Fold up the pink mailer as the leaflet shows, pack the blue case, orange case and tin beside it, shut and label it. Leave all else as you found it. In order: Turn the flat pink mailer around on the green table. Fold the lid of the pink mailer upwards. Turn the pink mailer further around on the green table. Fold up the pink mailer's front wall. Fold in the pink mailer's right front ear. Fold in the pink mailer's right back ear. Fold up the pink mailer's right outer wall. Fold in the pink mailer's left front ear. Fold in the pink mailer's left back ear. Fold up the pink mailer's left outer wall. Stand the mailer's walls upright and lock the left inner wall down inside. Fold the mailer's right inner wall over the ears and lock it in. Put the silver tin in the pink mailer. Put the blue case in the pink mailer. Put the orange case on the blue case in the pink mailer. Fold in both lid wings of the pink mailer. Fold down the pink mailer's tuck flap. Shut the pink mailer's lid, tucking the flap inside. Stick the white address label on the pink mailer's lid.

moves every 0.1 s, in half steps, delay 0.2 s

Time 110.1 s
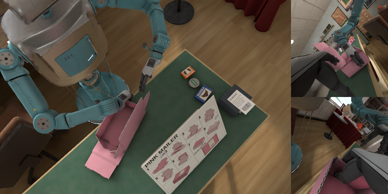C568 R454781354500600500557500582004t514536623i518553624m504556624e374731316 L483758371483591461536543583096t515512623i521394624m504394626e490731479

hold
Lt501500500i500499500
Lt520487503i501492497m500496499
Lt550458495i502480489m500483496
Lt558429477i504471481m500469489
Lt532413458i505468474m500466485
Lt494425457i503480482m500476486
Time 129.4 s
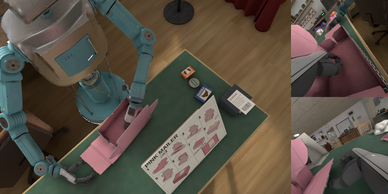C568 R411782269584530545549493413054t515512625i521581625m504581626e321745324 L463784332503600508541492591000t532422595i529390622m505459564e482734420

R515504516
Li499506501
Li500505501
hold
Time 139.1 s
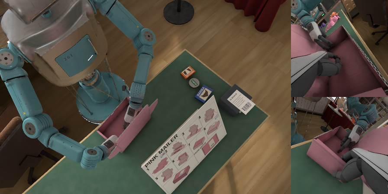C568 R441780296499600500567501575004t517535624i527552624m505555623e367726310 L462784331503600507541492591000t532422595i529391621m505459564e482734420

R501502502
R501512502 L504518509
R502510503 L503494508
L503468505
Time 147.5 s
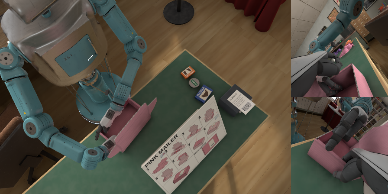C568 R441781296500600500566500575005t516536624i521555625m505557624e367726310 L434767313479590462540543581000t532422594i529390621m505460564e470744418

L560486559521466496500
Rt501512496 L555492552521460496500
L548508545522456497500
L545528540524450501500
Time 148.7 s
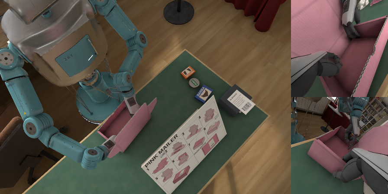C568 R441781296500600500566500575005t516536624i521555625m505557624e367727310 L465781338497600499451499587000t532422594i529390621m505460564e470751430

hold
hold
hold
hold
B500503499
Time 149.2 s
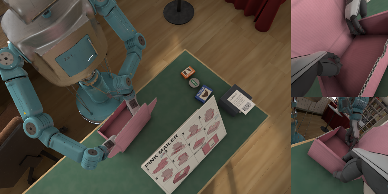C568 R441781296500600500566500575005t516536624i521555625m505557624e367727310 L467783337499600499446500584000t532422594i529390621m505460564e469751428

B502513495
B505527489
B507541483
Rt501514496m500498499 B508551479
B509557476
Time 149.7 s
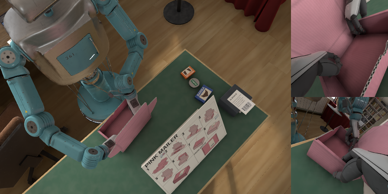C568 R443781297500600500568500574005t515535624i521554625m505556624e370726313 L469782338499600500448500585000t532422594i529390621m505460564e473751430

B510560475
B510558476
B509553478
B508544482
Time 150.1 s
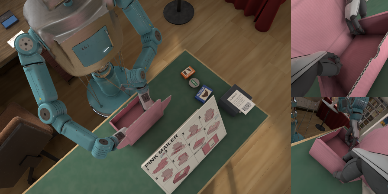C568 R455781307500600500573500569005t516535624i521554625m505556624e382727327 L484783345499600500454500589000t532422594i529390621m505460564e494751436

B506532486
B503519492
hold
hold
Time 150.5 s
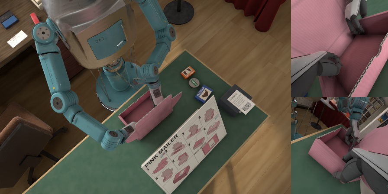C568 R464781313499600500576501565005t516535624i521554625m505555624e393727337 L495783350498600500458500591000t532422594i529390621m505460564e511751440

hold
hold
hold
hold
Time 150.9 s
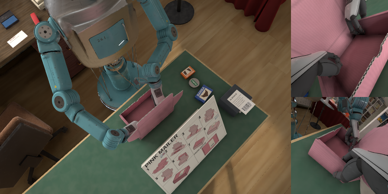C568 R466781314500600500577500564005t515535624i521554625m505555624e394727338 L497783351499600500459500591000t532422594i529390621m505460564e512751440

R500498500499502498500t501512496i500493497 L491460508
R500498500498502497500t500505499i500497499m500499500 L483418518
R498496501t500499500i499500500m500500499 L481396522e521472474
R498492501i500501500m500501500 L488404525502502499500e535460473
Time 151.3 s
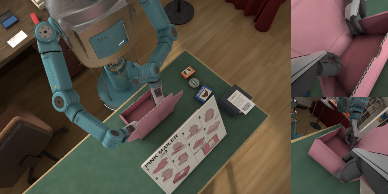C568 R466781313500600499577500564005t515535624i521554625m505556624e394727338 L496780351498600500459499591000t532422594i529390621m505460564e513751440

R500464500t500498500i500501500m500502500 L526434533508512495500e549460494
R501432497502498503500t500498500i500502500m500502500 L568468542516524492500e560466523
R502414499t500496500i500505500m500504500 L597488547518536491500e571466547
R501416497500498500500t500491500i500513500m500511501 L604496547516544492500
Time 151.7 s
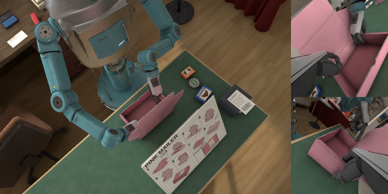C568 R466778314501600499577500564009t515533625i521556625m505557624e392726338 L496761357500600501462499593000t532422594i529390621m505460564e519744437

R492428491492490495500t500486500i500517500m500515501 L605506548516548495500
R485440484486480493500t500489500m500512501 L605512551515548497500
R483450478478470488500t500494500 L607512550512548500500e541476566
R481456474473464484500m500503500 L607508547504546502500e532478560
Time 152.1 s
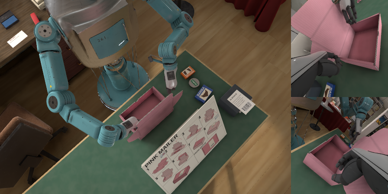C568 R465761313501600497575501566029t515524625i521568625m505568625e391720335 L517760367508599512490489599000t532422594i529390621m505460564e533738448

R477458472472460483500 L602510543498540504500
R473458470469458482500 L592516538494536506500
R476458468468456480500 L562532529490534511500
R479458468467456479500 L534546519488532515500
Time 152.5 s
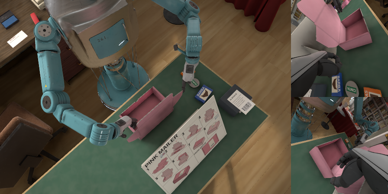C568 R462751307514597481557508582042t515518625i521575625m505575625e387716332 L539763377511599512522485596000t532422594i529390621m505460564e541732461

R484456472467454479500 L513556513488526515500
R490456473466452477500 L503554508490518514500
R490456473464454478500 L498536504493510507500
R486456471464456478500 L498514501497504502500
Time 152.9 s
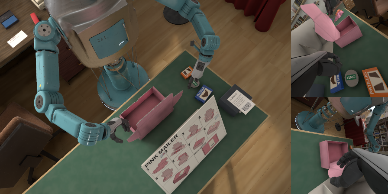C568 R458741300537587467531522593042t515518625i521575625m505575625e382712331 L548771381503600503544496590000t532422594i529390621m505460564e541733467

R485458469464456478500
R484460468464456478500
R484460468463458479500
R483460470465462480500
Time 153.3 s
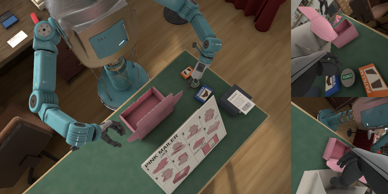C568 R456731294561570463505543590042t515518625i521575625m505575625e377710330 L548775381500600499548501588000t532422594i529390621m505460564e540735468

R490474480478476488500
hold
hold
R501502502500500500500
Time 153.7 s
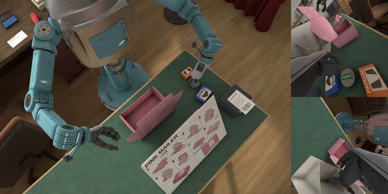C568 R454723288578553467491562578042t515518625i521575625m505575625e374708330 L548776381500600500548500588000t532422594i529390621m505460564e540735468

hold
hold
hold
R498498501 L497500499
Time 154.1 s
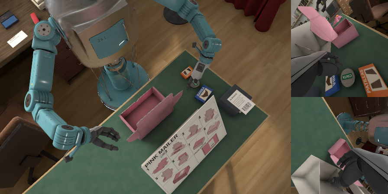C568 R454723289579552467490563577042t515518625i521575625m505575625e374708330 L548776381500600500548500588000t532422594i529390621m505460564e540735468

hold
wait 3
Lt500506508i499501500m500501504
Lt498525523i496502502m500499525
Lt490562531i494504502m500474552
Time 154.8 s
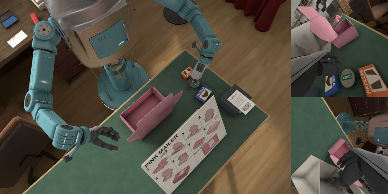C568 R454723289579552467490563577042t515518625i521575625m505575625e374708330 L547776381500600500548500588000t532422594i529390621m505460564e540735468

Lt486570522i494504502m499441554
Lt486562506m499444533
Lt491533498m499465509
Lt495518496m500482500
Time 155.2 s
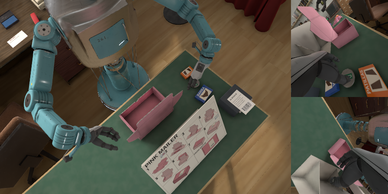C568 R454723289579552467490563577042t515518625i521575625m505575625e374708330 L547776381500600500548500588062t522485627i522394624m505423623e540735468

Lm500489499
hold
Lt500502499
hold
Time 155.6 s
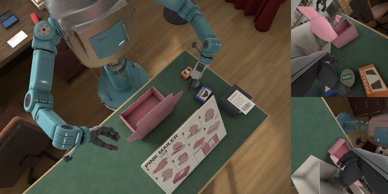C568 R454723289579552467490563577042t515518625i521575625m505575625e374708330 L547776381500600500548500588096t515511623i522394624m504395625e540735468

L500504500t500491501i499510501m500506500
L500514500t500490501m500511500
L500528500t500491501i500508501m500513500
L500536500t500494500i500505500m500506500
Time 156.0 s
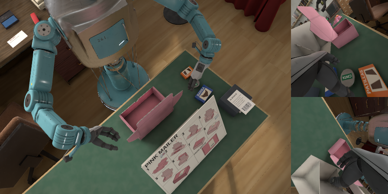C568 R454723289579552467490563577042t515518625i521575625m505575625e374708330 L547776381500600500548500588093t515507624i521401625m504398625e540735468

L500536500t500497500i500502500m500500501
L500528500t500492500i500506500m500501500
L500518500t500499500i500501500m500502500
hold
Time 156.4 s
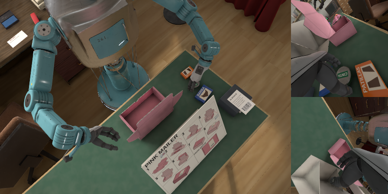C568 R454723289579552467490563577042t515518625i521575625m505575625e374708330 L547783381500600500548500588078t515499624i521407625m504405626e539737468

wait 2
Lt500497500i500503500m500502500
Lt500494500i500506500m500505500
Lt500494500m500505500
Lt500494500i500506500m500505500
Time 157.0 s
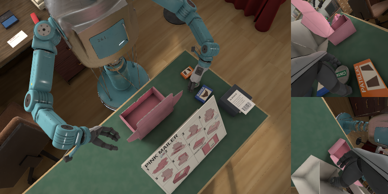C568 R454723289579552467490563577042t515518625i521575625m505575625e374708330 L547784381500600500548500588075t515498624i521409625m504408625e538738468

Lt500495500i500506500m500505500
Lt500495500i500505500m500505500
Lt500495500i500505500m500505500
Lt500501500i500501500m500505500
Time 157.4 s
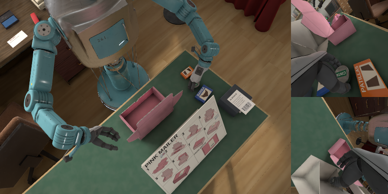C568 R454723289579552467490563577042t515518625i521575625m505575625e374708330 L547784381500600500548500588060t515490624i521417625m504414625e538738468

Lt500501500m500505500
Lt500498500i500501500m499500500
Lt500491500i500504500m500500499
Lt500486499i500507499m500502499
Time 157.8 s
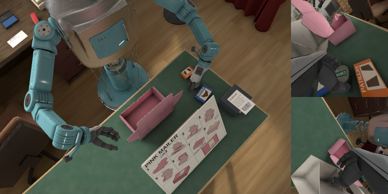C568 R454723289579552467490563577042t515518625i521575625m505575625e374708330 L547784381500600500548500588056t515490624i521419625m504419625e538738468

Lt500486499i500509499m500504499
hold
Lt501487498i500510499m500506499
hold
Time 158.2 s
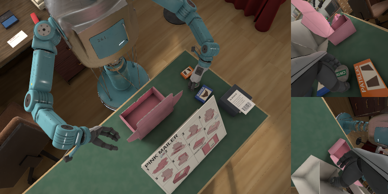C568 R454723289579552467490563577042t515518625i521575625m505575625e374708330 L547784381500600500548500588053t515487624i521420625m504419625e538738468

hold
L500486500
L500468500
L503448498502500496500
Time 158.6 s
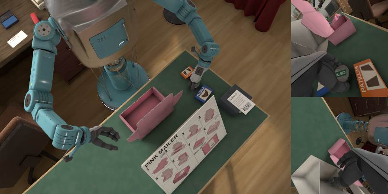C568 R454723289579552467490563577042t515518625i521575625m505575625e374708330 L547784381500600500548500588053t515487624i521420625m504420625e538738468

L502436496503500493500
L496430491503500491500
L484434487505500492500
L455450479506500494500
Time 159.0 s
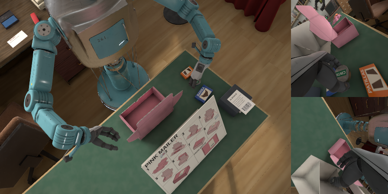C568 R454723289579552467490563577042t515518625i521575625m505575625e374708330 L548775381503600501548498588053t515487624i521420625m504420625e540735468

L427468471506504498500
L405484464506504501500
L399490458504502502500
L400488453503498501500
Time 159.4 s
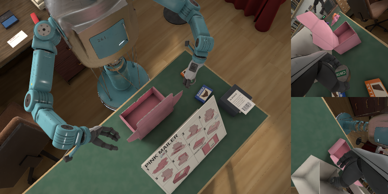C568 R454723289579552467490563577042t515518625i521575625m505575625e374708330 L537764376507600505549493587053t515487624i521420625m504420625e541732463

L406484447500494500500
L408480443497492502500
L406480444495490503500
L403484446494490506500
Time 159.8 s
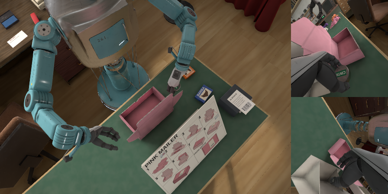C568 R454723289579552467490563577042t515518625i521575625m505575625e374708330 L516761366506600506547491588053t515487624i521420625m504420625e537735451

L402492452494490506500t502486499i499509499m501504500
L404496455493494507500
L413502461492496505500
L446528476
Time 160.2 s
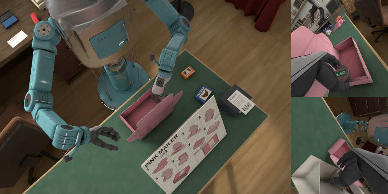C568 R454723289579552467490563577042t515518625i521575625m505575625e374708330 L496759355502600503541496591053t515487624i521420625m504420625e528737438

L480556491
L500572500499500503500
L503572501
L501572502
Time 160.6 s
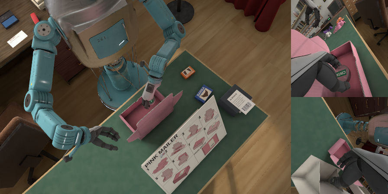C568 R454723289579552467490563577042t515518625i521575625m505575625e374708330 L486764351500600500540499592053t516487624i521420625m504420626e522741434

L501570502
L501554502
L500534500
L500516500
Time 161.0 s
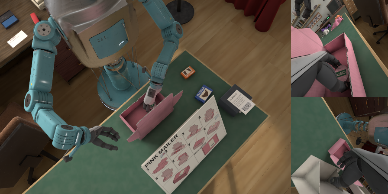C568 R454723289579552467490563577042t515518625i521575625m505575625e374708330 L487781351499600500540500592053t516487624i521420625m504420626e519746439

hold
L500500500
hold
hold
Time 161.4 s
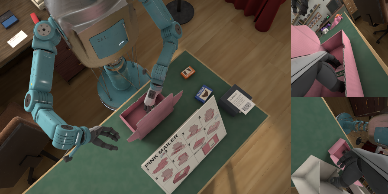C568 R454723289579552467490563577042t515518625i521575625m505575625e374708330 L487784351499600500540500592053t516487624i521420625m504420626e518747440

Lt500493500i500505500m500502500
Lt500499500i500501500m500501500
Lt500501500i500499500m500499500
Lt500501500i500498500m500498500
Lt500502500i500498500m500497500
Lt500502500i500497500m500497500
Lt500506500i500493500m500493500
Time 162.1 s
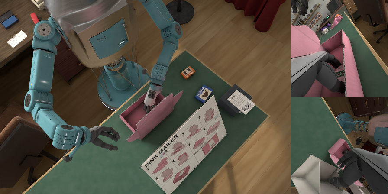C568 R454723289579552467490563577042t515518625i521575625m505575625e374708330 L486784351499600500540500592057t516489624i521418625m504418626e518747440

Li500494500
hold
Lt499501500
L500492500
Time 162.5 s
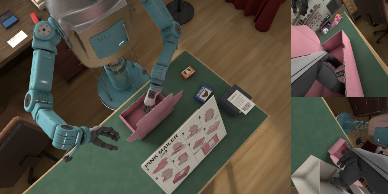C568 R454723289579552467490563577042t515518625i521575625m505575625e374708330 L486784351499600500540500592069t516495625i521411625m504411626e518747440

L500478500
L500456500
L500432500
L500416500
L502410499
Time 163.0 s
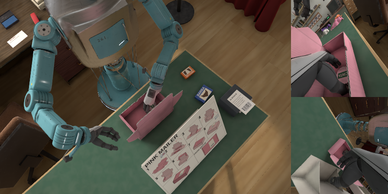C568 R454723289579552467490563577042t515518625i521575625m505575625e374708330 L486779351500600500540500592070t515495625i521411625m504411626e519746439

L522424512502496496500
L561450534506488494500
L593474554509480492500
L602480565511476491500
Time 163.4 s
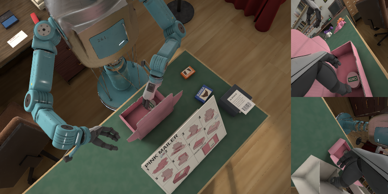C568 R454723289579552467490563577042t515518625i521575625m505575625e374708330 L488762352501600500539500592070t515495625i521411625m504411626e523740435

L595490569511476491500
L584506570512474492500
L592512557511466495500
L617504533506454494500
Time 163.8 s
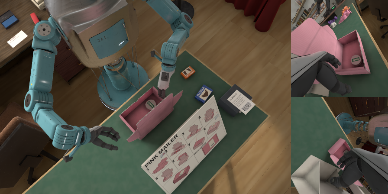C568 R454723289579552467490563577042t515518625i521575625m505575625e374708330 L508757364506600507523492597070t515495625i521411625m504411626e533737446

L628494502497446495500
L616484470486446497500
L596480449478450500500
L578484444477454501500
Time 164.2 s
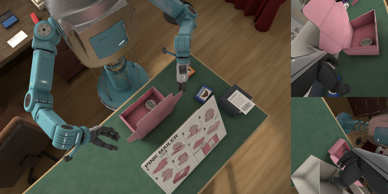C568 R454723289579552467490563577042t515518625i521575625m505575625e374708330 L531758372506599512493488599070t515495625i521411625m504411626e538735455

L566496455479456501500
L554510472487460502500
L543522489492464503500
L537526502498466504500
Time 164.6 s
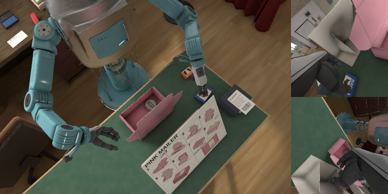C568 R454723289579552467490563577042t515518625i521575625m505575625e374708330 L548755362503600500459501591070t515495625i521411625m504411626e537735452

L535528510499468503500
L530530514500470500500
L521536515502474499500
L510546512503476501500
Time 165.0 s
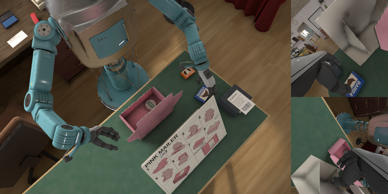C568 R454723289579552467490563577042t515518625i521575625m505575625e374708330 L557760361501600497438502578070t515495625i521411625m504411626e535737451

L501554509504480502500
L496560505504482502500
L495546503502486499500
L497524502
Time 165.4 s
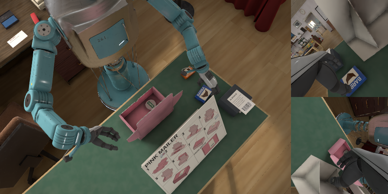C568 R454723289579552467490563577042t515518625i521575625m505575625e374708330 L560769364500600499425500566070t515495625i521411625m504411626e533740451

hold
hold
L498510501501498502500t500503500i500497500m500497500
L497522502500496500500t500504500i500496500m500496500
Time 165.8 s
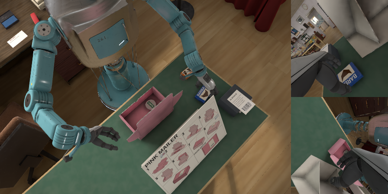C568 R454723289579552467490563577042t515518625i521575625m505575625e374708330 L559776365501600500421500561070t515495625i521411625m504411626e530742451

L497534502500496500500t500504500e496506505
L498538501
L500532500
L500522500
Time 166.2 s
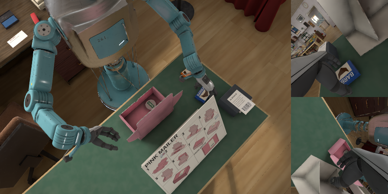C568 R454723289579552467490563577042t515518625i521575625m505575625e374708330 L558781365500600500420500559077t515499625i521408625m504407626e529743452

L500510500
hold
hold
Lt500496500i500505500m500505500
